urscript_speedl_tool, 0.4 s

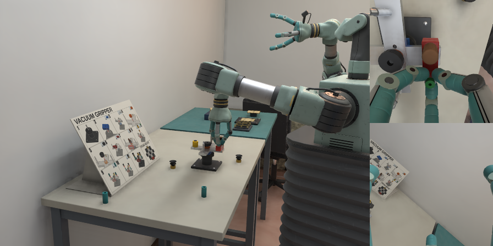R 388 -22 1557, -100 7 6, 5 -12 99, 142, tips 0 -82 147, 71 41 147, -71 41 147. L 147 419 1384, 0 100 -1, 98 0 20, 8, tips 0 10 146, 11 -6 145, -12 -7 147. Base. Camera 538, 0 24 97, 100 -1 0

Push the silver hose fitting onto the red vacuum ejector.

speedl(in_tool([0.000, 0.000, 0.001, 0.00, 0.00, 0.00]), a=5) # right
rq_move(0) # right
set_thumb([0.000, 0.000, 0.000]) # right
set_index([0.000, 0.000, 0.000]) # right
set_middle([0.000, 0.000, 0.000]) # right
speedl(in_tool([0.000, 0.000, -0.007, 0.00, 0.00, 0.00]), a=5) # left
rq_move(244) # left
set_thumb([0.003, 0.046, 0.025]) # left
set_index([0.053, -0.025, 0.033]) # left
set_middle([-0.058, -0.035, 0.038]) # left
set_base([0.000, 0.000, 0.000])
